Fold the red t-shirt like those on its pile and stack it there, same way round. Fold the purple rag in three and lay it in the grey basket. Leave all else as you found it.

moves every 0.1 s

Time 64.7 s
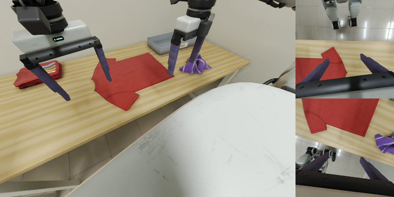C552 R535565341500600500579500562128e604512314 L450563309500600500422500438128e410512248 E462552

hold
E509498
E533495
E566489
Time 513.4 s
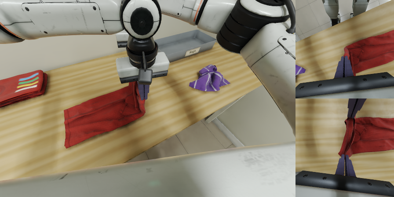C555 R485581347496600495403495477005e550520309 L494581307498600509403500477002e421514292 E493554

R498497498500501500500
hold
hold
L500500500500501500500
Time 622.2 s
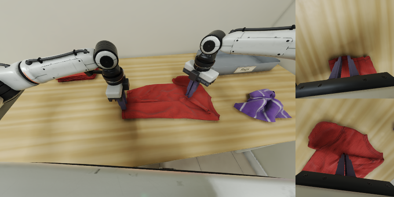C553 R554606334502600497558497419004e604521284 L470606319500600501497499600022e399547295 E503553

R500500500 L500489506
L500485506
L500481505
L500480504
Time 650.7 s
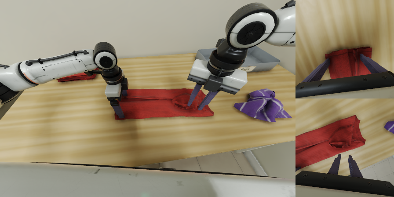C553 R546585304500600500589500454031e613511272 L467609320500600501498499600124e398547294 E503553

R495501500500489500500 L475502495
R497501500500493500500 L483502496
hold
hold
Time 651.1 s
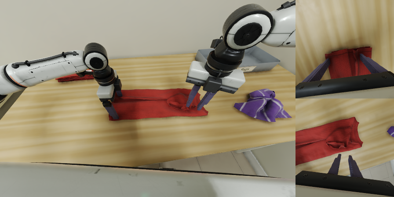C553 R545586304500600500593500462031e613511273 L462609319500600501497499600124e392547290 E503553

hold
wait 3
R498501501501498500500 L483502498e488496491
R496502501501495500500 L468502495499499500500e477495481
R494502501501494500500 L463502494e473496476
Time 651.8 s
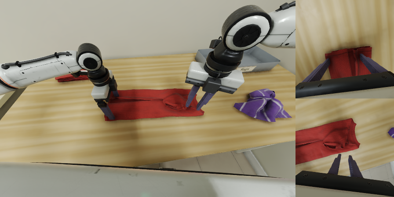C553 R544586304500600500594500465031e612511273 L455609319500600501497499600124e387545286 E503553

R494502501501494500500 L465502494499499500500
R495502501501494500500 L467502494
R494502501501493500500 L468502495499498501500
R494502501501493500500 L471502495
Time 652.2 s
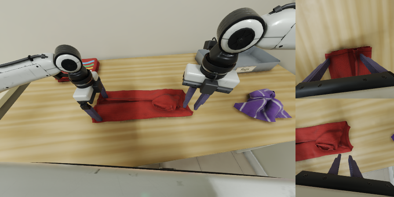C553 R542587305500600502597501474031e611511275 L441609317501600501496499600124e377544276 E503553

R495503501501494500500 L473502495
R495503501501494500500 L475502496499499500500
R495502501500494500500 L478502497499498500500
R494502501500494499500 L481502497
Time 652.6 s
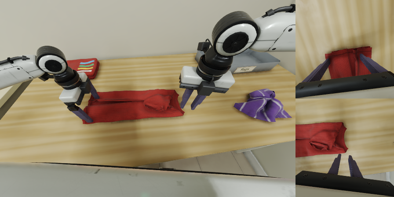C553 R540588305500600503598501483031e609512277 L432609315501600501494499600124e372543268 E503553

R494503501501494499500 L483502497499499501500
R495502501501494500500 L486502497499499501500
R495502501501494500500 L489502497
R495503501501494500500 L492502498499498500500
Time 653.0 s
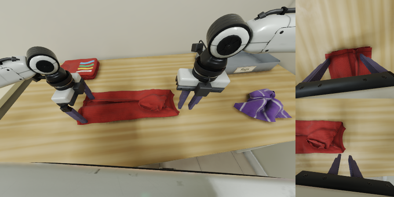C553 R537589306500600504600500493031e607512279 L426609314500600501493499600124e369542264 E503553

R494503501501494500500e497497502 L494501499
R494502501501494500500 L497497499
R495502501501494500500 L499492499
R495502501501494500500 L500486500
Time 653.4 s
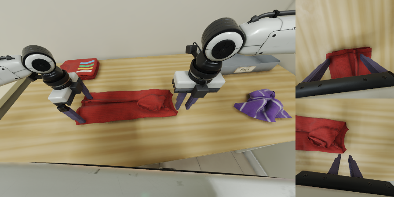C553 R535590306500600506600500502031e606512280 L424607314501600501491499600124e369541263 E503553

R495502501501494500500 L500483500
L500488500
hold
R500500500
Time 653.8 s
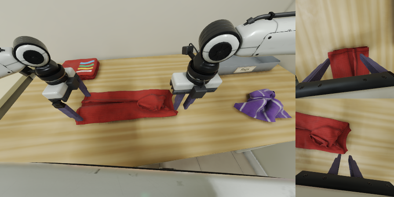C553 R533591306500600507600500508031e605512280 L424602314500600500491500600124e369540263 E503553

hold
L501498500500501500493
L506489502500505500500
L512481504500510500486
L515480506500512500500
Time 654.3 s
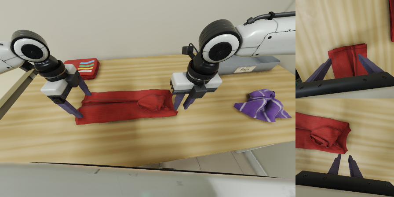C553 R533591306500600507600500507031e605512280 L427598315501600500499500600110e370539266 E503553

L517484506500512500494e510493518
L519490506499513500500e511494519
L521495507499514500493e512500519
L523498507500515500500
